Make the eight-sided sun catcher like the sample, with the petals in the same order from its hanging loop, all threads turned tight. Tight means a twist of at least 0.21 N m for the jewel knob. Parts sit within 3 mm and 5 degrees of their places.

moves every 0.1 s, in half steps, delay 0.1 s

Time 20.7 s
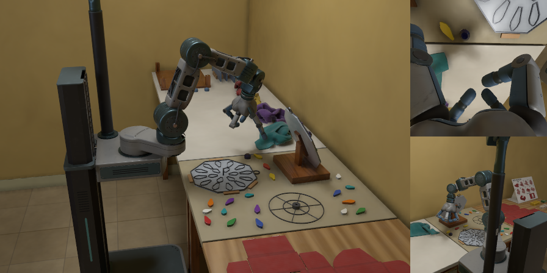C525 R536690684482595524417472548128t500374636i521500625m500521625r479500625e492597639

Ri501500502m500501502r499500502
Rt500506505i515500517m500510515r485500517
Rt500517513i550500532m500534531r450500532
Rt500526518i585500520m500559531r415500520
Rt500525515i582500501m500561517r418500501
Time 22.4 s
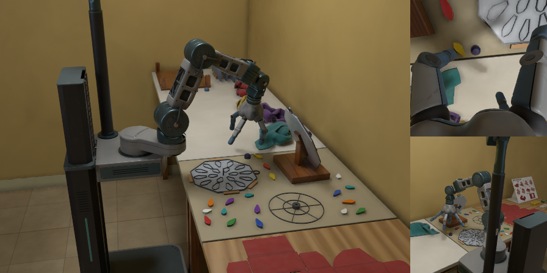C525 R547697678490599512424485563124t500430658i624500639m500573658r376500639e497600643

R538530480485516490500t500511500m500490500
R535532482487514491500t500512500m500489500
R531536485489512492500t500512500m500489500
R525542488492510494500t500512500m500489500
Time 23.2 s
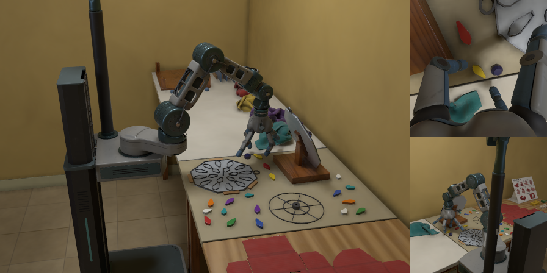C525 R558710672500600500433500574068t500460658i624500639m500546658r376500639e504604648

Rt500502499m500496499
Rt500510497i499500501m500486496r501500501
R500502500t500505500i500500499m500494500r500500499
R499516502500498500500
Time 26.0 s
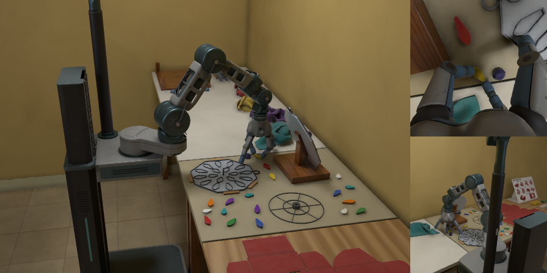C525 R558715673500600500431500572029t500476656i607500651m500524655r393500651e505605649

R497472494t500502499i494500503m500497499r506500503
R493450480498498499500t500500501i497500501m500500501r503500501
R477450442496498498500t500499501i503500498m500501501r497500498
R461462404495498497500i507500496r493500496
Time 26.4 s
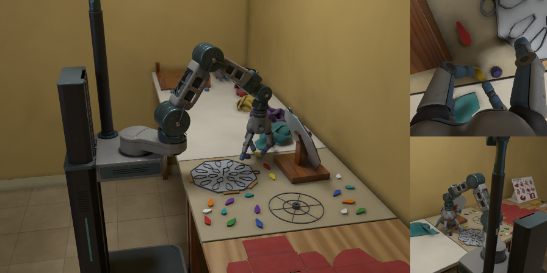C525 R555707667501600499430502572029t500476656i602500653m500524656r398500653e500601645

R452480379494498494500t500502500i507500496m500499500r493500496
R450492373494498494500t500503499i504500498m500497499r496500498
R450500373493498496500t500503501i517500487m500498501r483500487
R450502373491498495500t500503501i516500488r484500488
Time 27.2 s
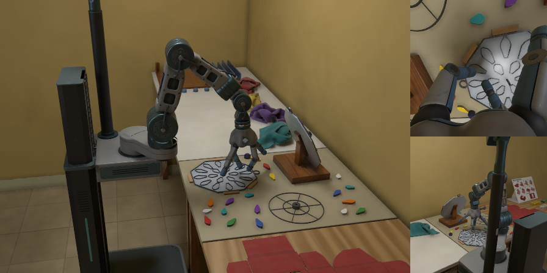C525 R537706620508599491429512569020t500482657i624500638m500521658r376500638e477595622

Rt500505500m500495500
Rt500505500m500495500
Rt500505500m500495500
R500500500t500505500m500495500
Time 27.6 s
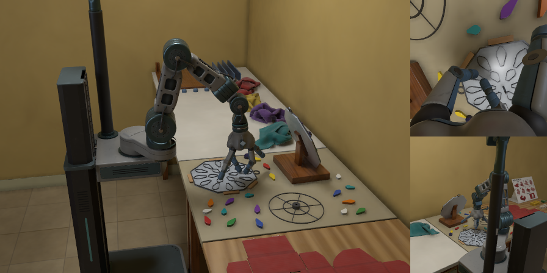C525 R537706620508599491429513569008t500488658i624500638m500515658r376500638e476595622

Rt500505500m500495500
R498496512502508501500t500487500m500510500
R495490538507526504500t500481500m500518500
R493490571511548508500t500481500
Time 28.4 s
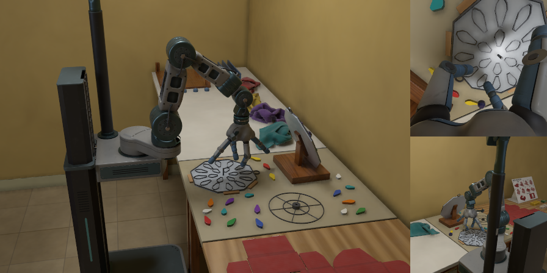C525 R533704646493600500484499599040t500471658i624500638m500529658r376500638e483595632

R486502627505588525500
R488508611503578524500
R489520583501558519500
R494524549500534513500
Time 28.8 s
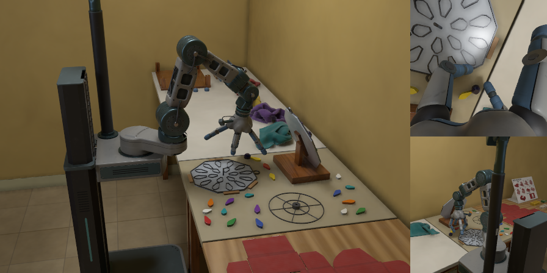C525 R531705668481598508533499594040t500471658i624500638m500529658r376500638e492596643

R498516521502516505500
hold
hold
hold
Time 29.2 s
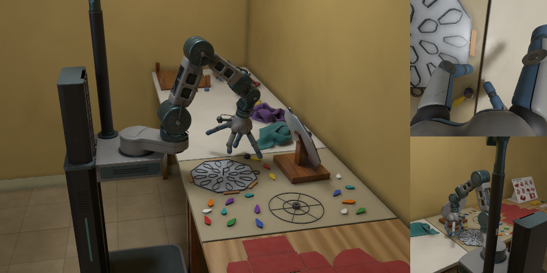C525 R530708672478597511544500590040t500471658i624500638m500529658r376500638e495597644

R491504525
R481510544
R481522544
R489528526
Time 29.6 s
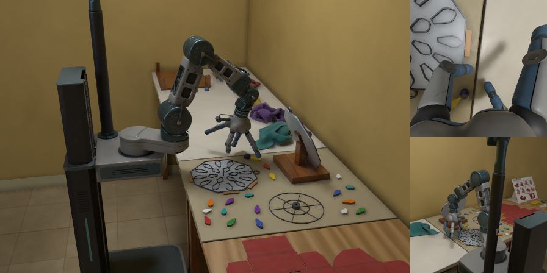C525 R527710679478597511544500590040t500471658i624500638m500529658r376500638e495597648

R488522501
R484508480
R480504469501500503500r502500502
R483502468r503500503
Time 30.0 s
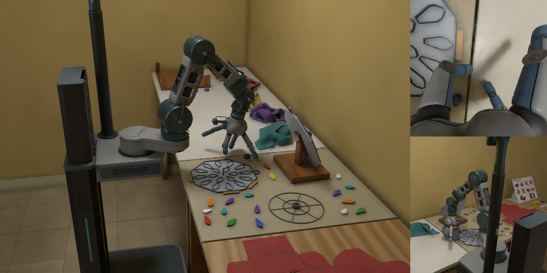C525 R525713677479597510543500590040t500471658i624500638m500529658r373500636e494597647

R488502480r504500504
hold
hold
hold
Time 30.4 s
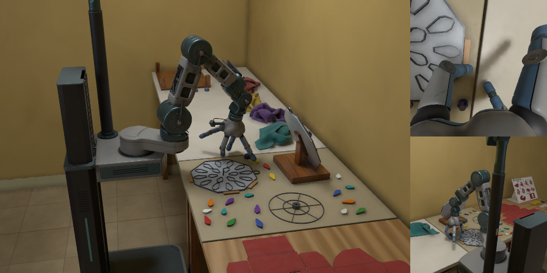C525 R523713674479597510543500590040t500471658i624500638m500529658r374500636e493597646

hold
R499494497t500495500m500505500
R499486497r504500504
R499478497
R501474498502498501500
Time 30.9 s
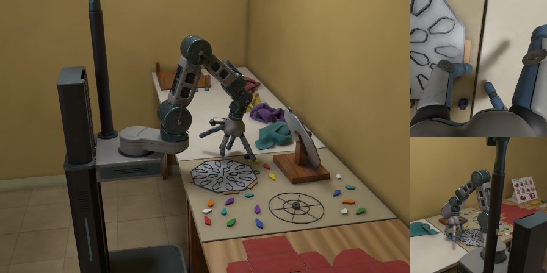C525 R523710674478597511543500590049t500466658i624500638m500534658r377500639e491596645

R510470494502482496500r499500499
R524470490505464491500
R538480484508442486500
R551490477509424484500
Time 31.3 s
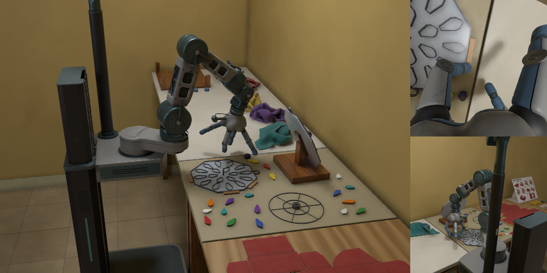C525 R528705672482598509520495598050t500466658i624500638m500534658r376500639e489595643

R554496475508414481500
R554498475506414480500
R554500475503412481500
R556500476501412482500
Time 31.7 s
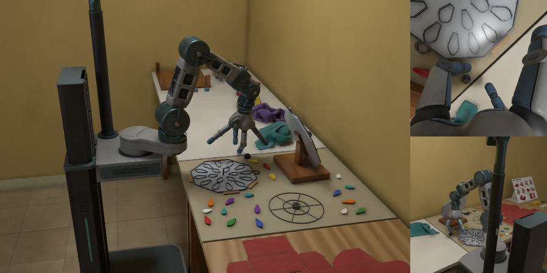C525 R538704667489599506466491594050t500466658i624500638m500534658r376500638e492597641

R556504476500412484500
R551510477499416486500
R541524483498434487500
R527532487498456492500
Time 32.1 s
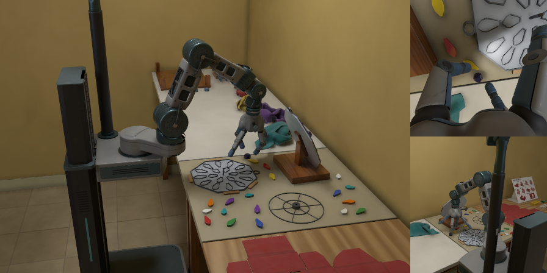C525 R550707662498600501415498553050t500466658i624500638m500534658r376500638e496600641

R513524493498478495500
hold
hold
hold
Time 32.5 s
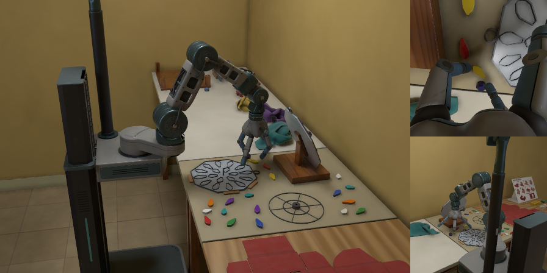C525 R552710661500600500410500544050t500466658i624500638m500534658r376500638e498601641

hold
R497518501t500506500m500494500
R496534503500502500500
R497532501t500506500m500494500
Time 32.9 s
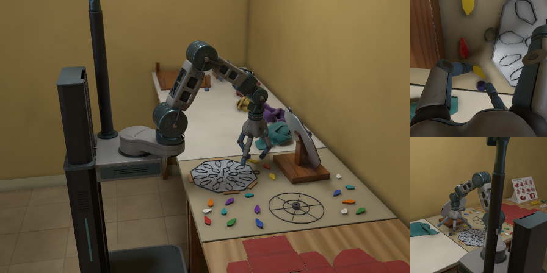C525 R551713661500600500411500545042t500470658i624500638m500531658r376500638e499602642

R500516500t500506500m500494500
R500504500t500503500m500494500
Rt500503499i499500501m500496498
Rt500505497i495500504m500491496r503500502
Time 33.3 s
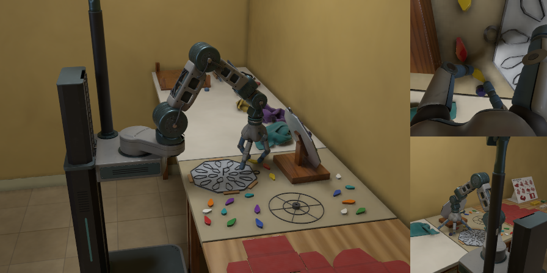C525 R551715661500600500411500545036t500473658i624500638m500528659r376500638e500602642

Ri493500506r505500505
Rt500506498i493500506m500491497r507500506
Rt500505499i493500505m500492497r507500505
Rt500505498i493500505m500492497r507500505
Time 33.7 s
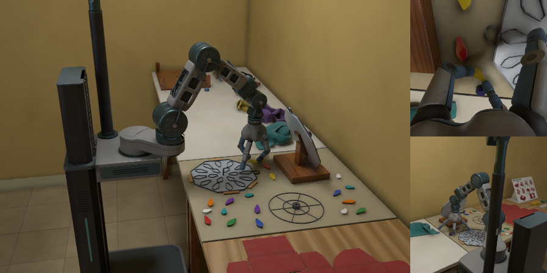C525 R551715661500600500411500545029t500476656i617500644m500524656r382500643e500602642

Rt500505498i493500505r507500505
R498500499i493500505r507500505
R497488496i493500505r507500505
R497468494500502500500i493500504r507500504
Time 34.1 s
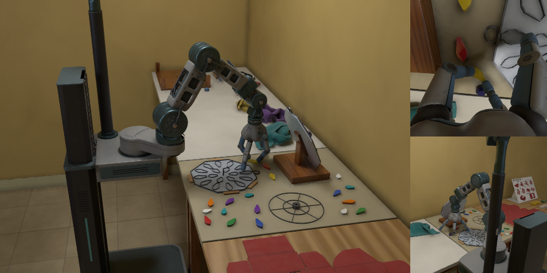C525 R551714661500600500411500545028t500476656i608500651m500524656r391500650e499602642

R491454475498506499500i494500504r507500504
R480450444495510497500
R469460415494516494500i496500502r506500503
R462480398494518494500i500500499
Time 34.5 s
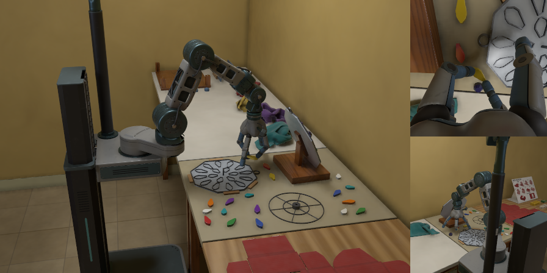C525 R547705651503600498414504551028t500476656i602500654m500524656r398500654e490597635

R459496390494520494500
R459500390494522494500i498500501r503500501
R460502392493520492500i495500502
R462510393493520492500
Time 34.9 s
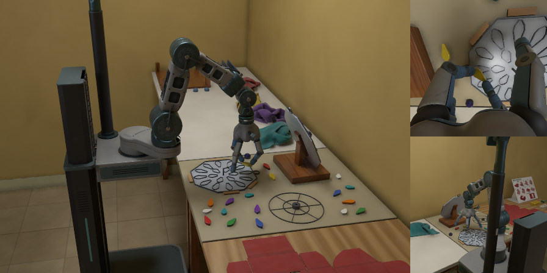C525 R539704628507599493423510563028t500476656i600500655m500524656r402500656e479594626

R469522413494516494500
R479536446496510498500
R491534475498506499500
R498520492
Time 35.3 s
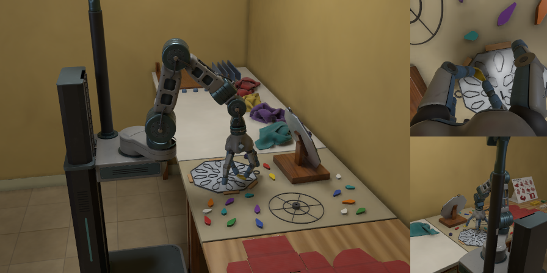C525 R535710615509599490429513569028t500476656i597500656m500524656r403500656e478595621

hold
hold
hold
hold
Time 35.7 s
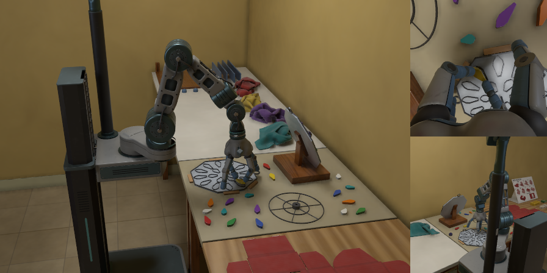C525 R535711615509599490429514569028t500476656i597500656m500524656r403500656e478595621

R499504502
R499508502500502500500
R498510504
R498508504502502501500
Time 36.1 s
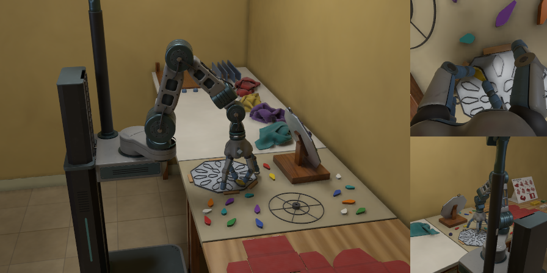C525 R534712615509599490430514570028t500476656i597500656m500524656r403500656e479595622

R498504504506500506500
R500504500511500508500
R502504496514500512500
R502504496514500512500
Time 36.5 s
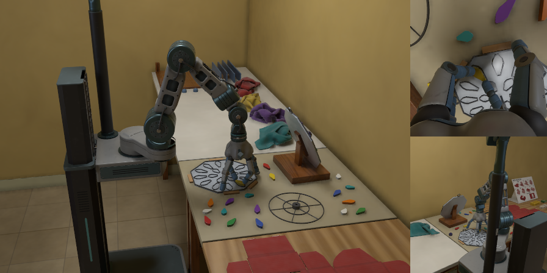C525 R534713615503600496430505571028t500476656i597500656m500524656r403500656e482596620

R501504498
R501502498504500502500t500504499i501500500m500494498
Rm500493498r499500500
Rt500505498m500492497
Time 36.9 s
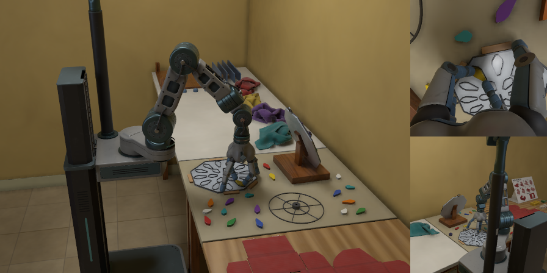C525 R534713615500600500429500571028t500476657i598500656m500524657r402500656e484597618

hold
Rt500504498i502500499m500493497r498500499
R500500500t500501500i513500493m500498499r488500493
R500496500t500497501i521500487m500503501r482500489
R500490500t500496501i519500487m500504501r481500488
R494474494500508500500t500496501i514500490m500505501r483500488
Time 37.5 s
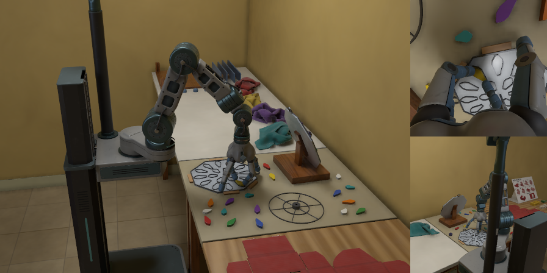C525 R534713615500600500430500571030t500475657i612500648m500524657r389500648e483597618

R488456484500520500500i509500492e458490489
R474454463500544500500t500499500m500501500
R460468440500570500500
R449486425500588500500
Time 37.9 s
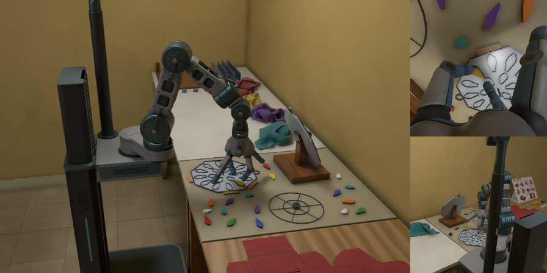C525 R530705610500600500447500585037t500472658i624500639m500528657r376500639e473594615

R445496421500594500500
R443500420502594501500
R445500421502594501500
R448500420499594502500
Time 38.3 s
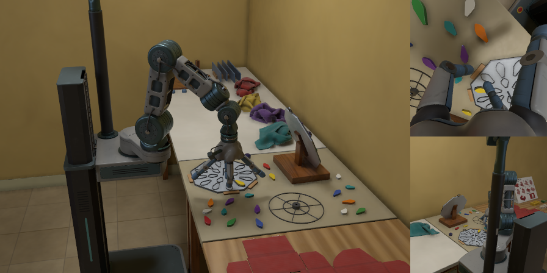C525 R518704591501600501520499598037t500472658i624500638m500528657r376500638e465593611

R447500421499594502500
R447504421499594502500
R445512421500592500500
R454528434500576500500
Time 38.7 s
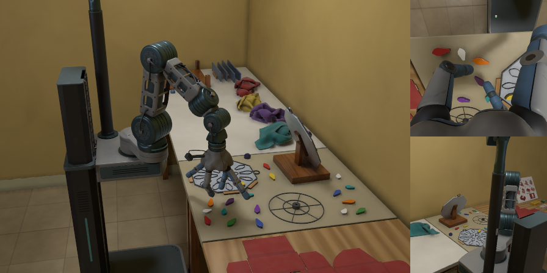C525 R508705577500600500572500569037t500472658i624500638m500528657r376500638e462594607

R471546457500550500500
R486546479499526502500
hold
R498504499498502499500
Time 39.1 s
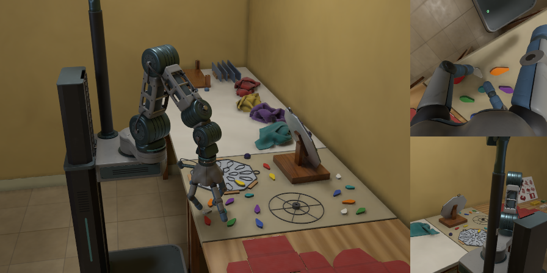C525 R503713568500600501591500542037t500472658i624500638m500528657r376500638e466595601

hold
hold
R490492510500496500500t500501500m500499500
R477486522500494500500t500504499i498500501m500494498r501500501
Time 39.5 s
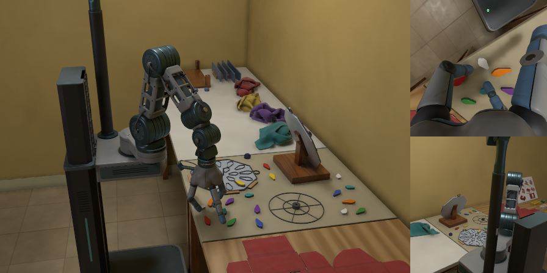C525 R502712569500600500590500543037t500472657i624500638m500528657r376500638e464595602

R472496526500494500500t500501500i500500499m500499500r500500499
R477510522i500500499
R486512513i501500499r499500499
R493504505500498500500i499500501
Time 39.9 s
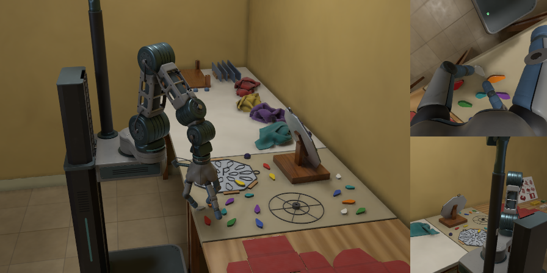C525 R497713573500600500589500545034t500474657i623500638m500526657r377500638e461594605

hold
Ri500500501
hold
R502504501500502500500t500505500i501500499m500496500
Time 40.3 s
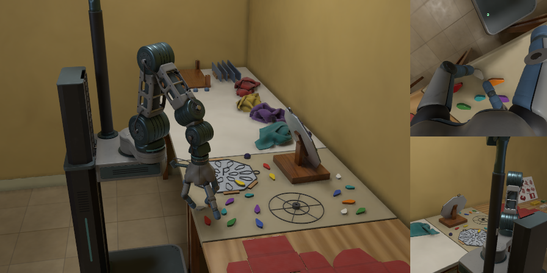C525 R497713573500600500589500546034t500473657i624500638m500526657r376500638e460594605

R504512502500504500500
R504514502t500505500m500495500
Rt500505500m500495500
Rt500503500m500495500
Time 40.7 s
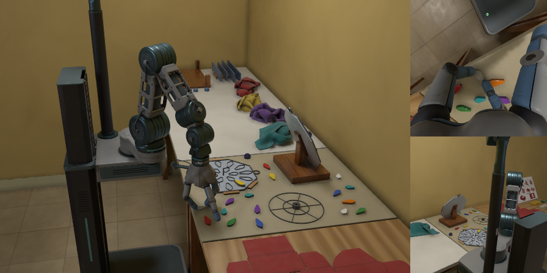C525 R497715574500600500590500544025t500479657i624500638m500522657r376500638e462594604

Rt500499500m500495500
Rt500503499m500497499r501500501
Rt500506497i498500502m500493496r504500504
Rt500509497i493500506m500490495r507500506
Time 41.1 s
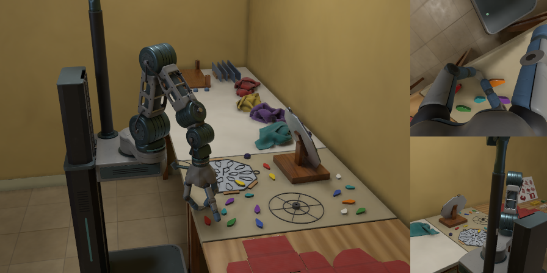C525 R497715574500600500590500544015t500483656i623500639m500517656r378500640e462594604

Ri493500506
Ri493500506r507500505
Ri493500505r507500505
R502500501i493500505r507500505
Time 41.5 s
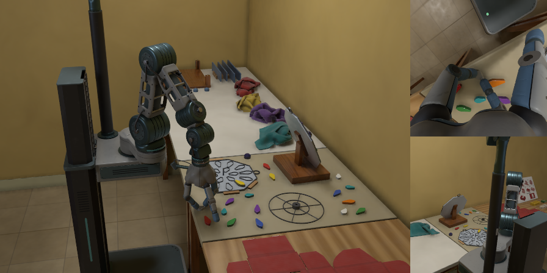C525 R497714574500600500590500544015t500483657i614500646m500517657r386500646e462594604

R502494501i493500505r507500505
R503476504500498500500i493500505r507500505
R504458514499494502500i493500505r507500504
R515452544499478502500r507500504
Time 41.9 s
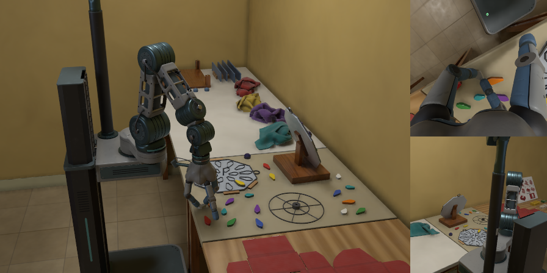C525 R498710575500600500589500546015t500483657i607500651m500517657r393500651e459593608

R530456575496462503500i499500501r506500503
R539474600494450503500i503500498r506500503e475498539
R541490610495444504500e486500513
R540500612495442504500i503500498r504500502e504500497
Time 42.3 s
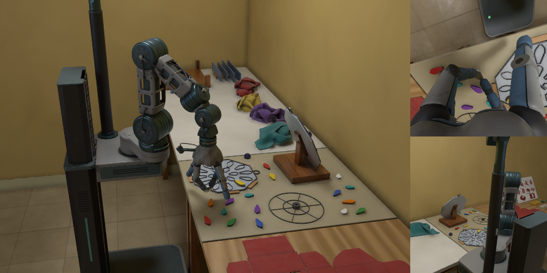C525 R505704593499600495569504572015t500483657i608500651m500517657r400500655e454592616

R541502613494444506500e522502496
R541508613496444507500e539504503
R539516605497448505500e552506512
R527530576500462504500e553508515
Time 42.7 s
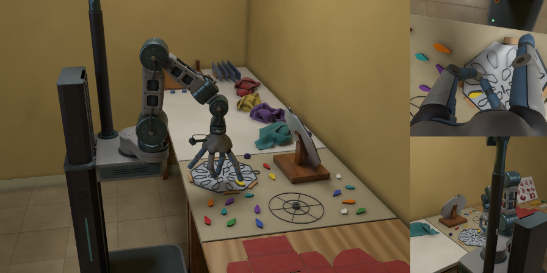C525 R513705616497599490535510593015t500483657i609500650m500517657r402500656e461593617

R516538543501478503500
R505528516
hold
hold
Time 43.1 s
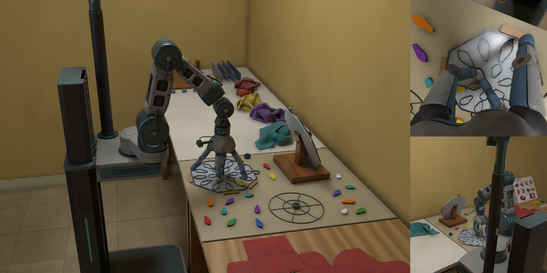C525 R515711622496599490526511596015t500483657i609500650m500517657r402500656e468594619

hold
R501500498500500500500
R501504498
R501510498
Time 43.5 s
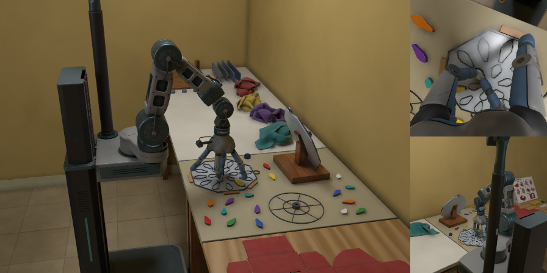C525 R515711622497599490526510596015t500483657i609500650m500517657r402500656e468594619

R503512499503500499500
R502510501
R502506501506500497500
R502504501512500495500
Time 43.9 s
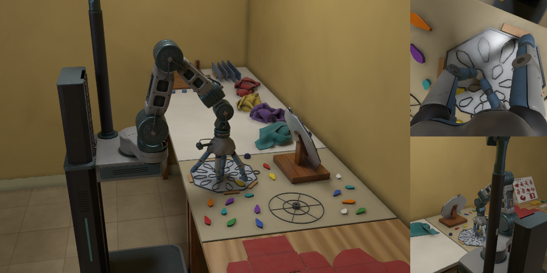C525 R515713622497600493526508596015t500483657i609500650m500517656r402500656e469595618

R502506501514500496500
R500506500512500495500
R500506500509500496500
hold
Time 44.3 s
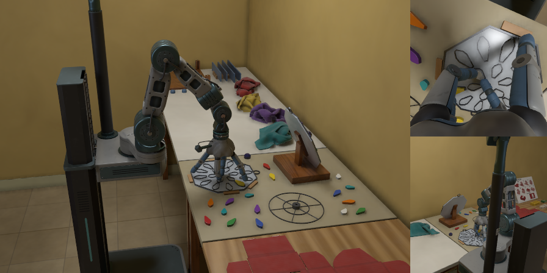C525 R515713622501600500527500596015t500484656i609500650m500518657r402500656e466594616

hold
hold
R502502501
R500498500499500502500
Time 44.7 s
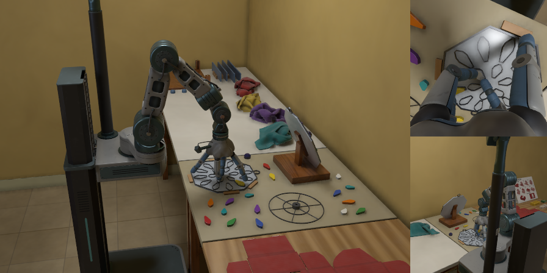C525 R515713622501600501527499596015t500485656i609500650m500518657r402500656e466595616

R499494502488502505500
R499492502480504507500
R501500503484504505500
R502508501
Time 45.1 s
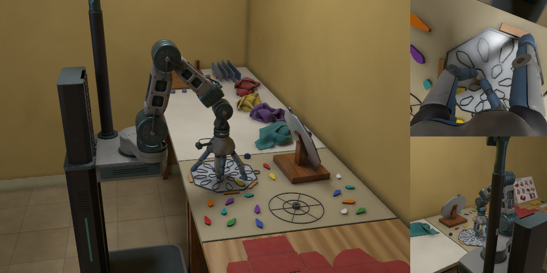C525 R515712622497600491529510595015t500484657i609500650m500518657r402500656e468594619

R500510500500500500500
R501506503505500498500
R501508503509500496500
R499508502514500496500
